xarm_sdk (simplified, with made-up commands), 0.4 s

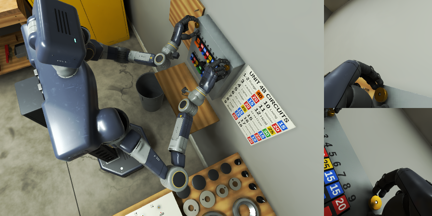R 617 -154 1331, 100 -4 0, 2 54 84, 36, tips 15 21 124, 24 72 125, 6 73 126, -10 40 66, -21 39 58. L 626 115 1332, 100 -3 -1, -3 -69 -72, 36, tips 15 -22 125, 23 -72 126, 6 -72 126, -10 -39 64, -21 -39 59. Base. Camera 141 -443 1989, 20 34 -92, 90 -44 3
right.set_servo_cartesian([616.7, -153.7, 1331.0, 89.8, 33.0, 87.9])
right.set_gripper_position(318)
right.move_thumb(15.5, 21.4, 124.2)
right.move_index(24.1, 71.9, 125.2)
right.move_middle(5.9, 72.8, 125.5)
right.move_ring(-9.8, 40.3, 65.6)
right.move_little(-21.2, 39.3, 57.9)
left.set_servo_cartesian([625.5, 115.1, 1332.1, -90.9, -43.7, -91.1])
left.set_gripper_position(316)
left.move_thumb(14.6, -21.6, 124.7)
left.move_index(23.5, -72.1, 125.5)
left.move_middle(6.3, -72.3, 125.7)
left.move_ring(-9.7, -39.2, 64.4)
left.move_little(-21.2, -39.1, 59.0)
base.move(0.0, 0.0, 0.0)

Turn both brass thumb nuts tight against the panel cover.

right.set_servo_cartesian([616.9, -154.5, 1332.6, 90.2, 68.5, 88.3])
right.set_gripper_position(320)
right.move_thumb(15.6, 21.3, 124.2)
right.move_index(24.2, 72.4, 125.2)
right.move_middle(5.9, 72.7, 125.6)
right.move_ring(-9.8, 40.4, 65.7)
right.move_little(-21.3, 39.3, 59.5)
left.set_servo_cartesian([625.4, 113.2, 1334.3, -264.9, -85.0, 83.1])
left.set_gripper_position(317)
left.move_thumb(14.7, -21.7, 124.7)
left.move_index(23.4, -72.1, 125.5)
left.move_middle(6.3, -72.2, 125.8)
left.move_ring(-9.9, -40.2, 65.2)
left.move_little(-20.8, -38.9, 59.3)
base.move(-0.1, 0.0, 0.0)
